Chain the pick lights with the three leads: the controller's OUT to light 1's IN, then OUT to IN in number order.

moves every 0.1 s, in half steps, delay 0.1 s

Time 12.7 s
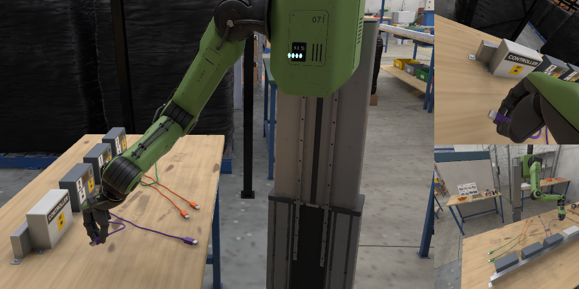C521 R421644475498600499428499570010t516532624i524557625m507557626r490542556e472582524

R465488498503556510500
R467488497504556512500
R469486496504556512500
R470486495504552512500
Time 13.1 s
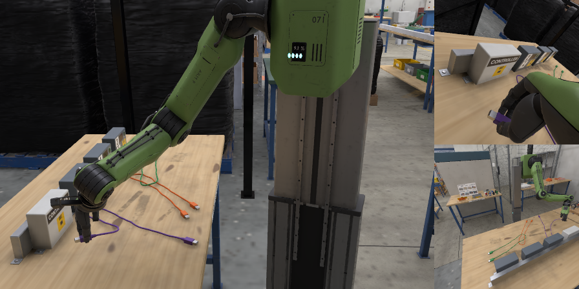C521 R413642474490599504469493595010t516532624i524557625m507557626r490542556e466583506

R481490498502532508500
hold
hold
R501498502500500500500
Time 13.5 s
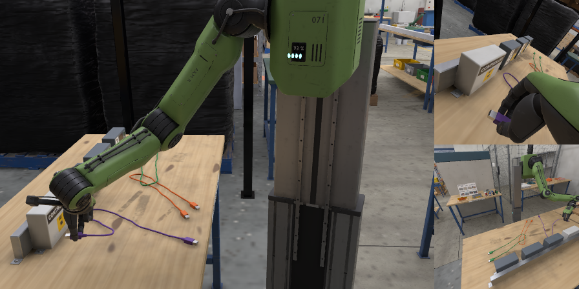C521 R409640473486599508488490599010t516532624i524557625m507557626r490542556e464582501

hold
hold
hold
hold
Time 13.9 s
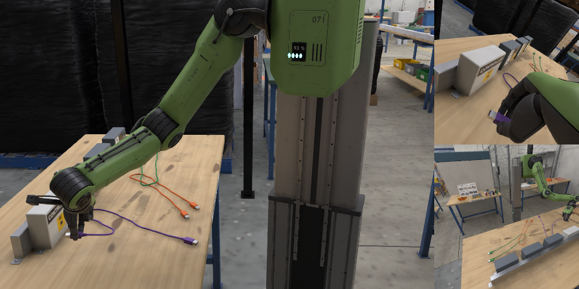C521 R409640473487599508489490599010t516532624i524557625m507557626r490542556e464582500

B500500495
B500500481
R501500502 B500500462
B500500451
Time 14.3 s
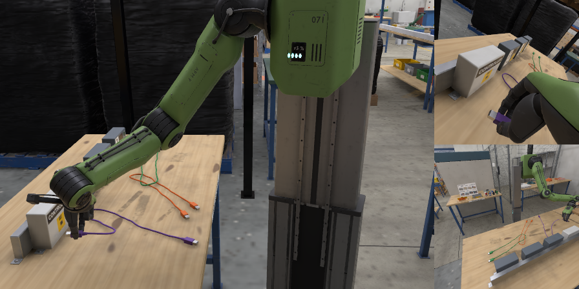C521 R409640478487599509492490599010t516532624i524557625m507557626r490542556e464582506

Ri497487495m498485492r500501499 B500500453
B500500467
hold
R501498494
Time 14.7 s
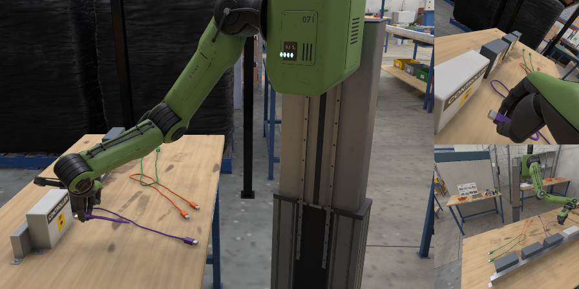C521 R408640498488599510504490599010t516532624i523558626m508557625r490543555e466582516

hold
hold
hold
hold
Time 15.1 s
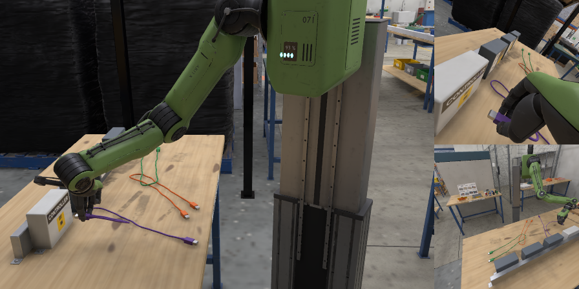C521 R408640496488599510504490599010t516532624i523558626m508557625r490543555e466582515

hold
hold
hold
R500510500e500512500
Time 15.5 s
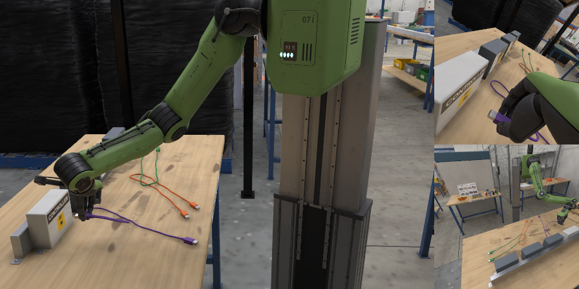C521 R408640496488599510504490599010t516532624i523558626m508557625r490543555e466582515

R500526500e500526500
R500534500e500534500
R499528498e500530500
R500514497
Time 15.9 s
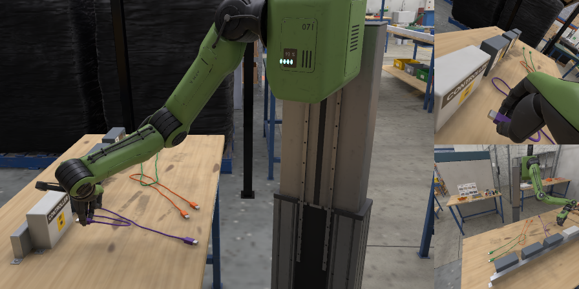C521 R408645496488599510504490599010t516532624i523558626m508557625r490543555e466588515

R502502499
hold
hold
hold
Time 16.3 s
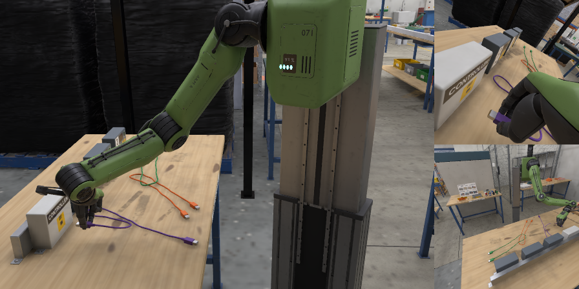C521 R408646496488599510504490599010t516532624i523558626m508557625r490543555e466588515

hold
B500500492
B500500480
R500500503 B500500472
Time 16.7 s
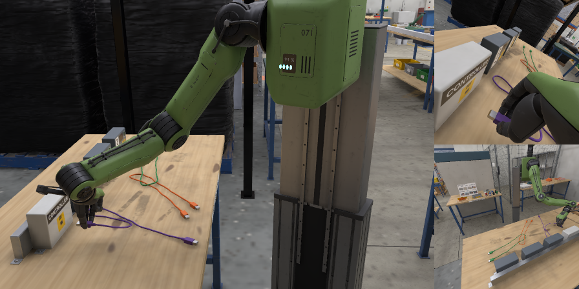C521 R408646500488599510506490599010t516532624i523558626m508557625r490543555e466588517

B500500477
R500500500
hold
hold
